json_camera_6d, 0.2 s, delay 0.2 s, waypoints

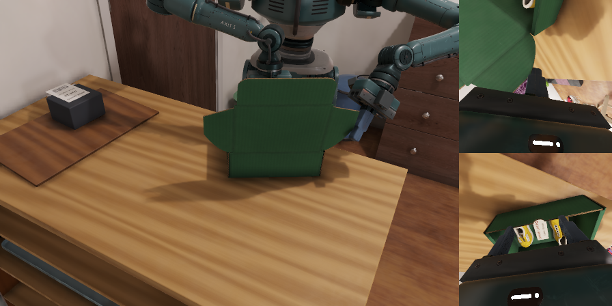R 103 -103 1084, -1 88 48, 100 -1 4, 90. L 296 -41 926, -47 88 -5, 82 46 35, 0. Base. Camera 653, 1 -80 -59
{"right": {"position": [0.103, -0.103, 1.084], "rotation": [-0.038, -0.475, 0.879, 0.999, -0.013, 0.036], "gripper": 0.090}, "left": {"position": [0.296, -0.041, 0.926], "rotation": [-0.330, -0.119, 0.937, 0.819, 0.458, 0.346], "gripper": 0.000}, "base": [0.000, 0.000, 0.000]}

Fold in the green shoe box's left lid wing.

{"right": {"position": [0.101, -0.093, 1.094], "rotation": [-0.047, -0.486, 0.873, 0.999, -0.011, 0.048], "gripper": 0.090}, "left": {"position": [0.268, -0.062, 0.947], "rotation": [-0.316, -0.135, 0.939, 0.821, 0.458, 0.342], "gripper": 0.000}, "base": [0.000, 0.000, 0.000]}
